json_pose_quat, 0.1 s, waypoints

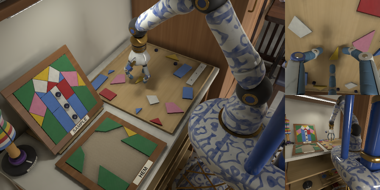R 518 54 56, -1 -1 -100, 97 -24 -1, 59, tips 0 -37 147, 33 19 146, -33 19 146. Base. Camera -59 680 845, 46 -51 -73, -75 -66 -1
{"arm": {"position": [0.518, 0.054, 0.056], "rotation": [0.001, 0.789, 0.615, -0.006], "gripper": 0.059, "thumb": [0.000, -0.037, 0.147], "index": [0.033, 0.019, 0.146], "middle": [-0.033, 0.019, 0.146]}, "base": [0.000, 0.000, 0.000]}

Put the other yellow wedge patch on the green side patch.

{"arm": {"position": [0.528, 0.041, 0.050], "rotation": [0.003, 0.789, 0.614, -0.019], "gripper": 0.060, "thumb": [0.000, -0.038, 0.146], "middle": [-0.032, 0.018, 0.147]}, "base": [0.000, 0.001, 0.001]}
